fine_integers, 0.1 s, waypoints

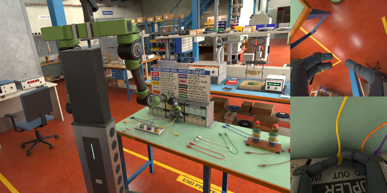R 537 -399 30, 22 6 -97, 21 97 11, 4, tips 0 -8 126, 12 12 130, -12 12 131. L 370 321 111, 25 12 -96, -43 90 0, 26, tips 0 22 129, 12 -21 131, -12 -21 131. Base. Camera -1084 -721 838, 89 33 -33, 32 -94 -9
53696,-39921,2960,3339,29113,1248,371,0,-845,12555,1152,1223,13033,-1151,1249,13140,36993,32053,11089,-6247,27989,925,2627,0,2243,12929,1151,-2093,13097,-1151,-2093,13097,0,0,0

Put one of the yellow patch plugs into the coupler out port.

53408,-39847,3066,3339,29028,1241,0,0,925,11186,1151,-484,11936,-1151,-769,11836,37228,31924,11038,-6249,28012,944,2705,0,2184,12940,1152,-2099,13107,-1151,-2099,13107,16,-8,6
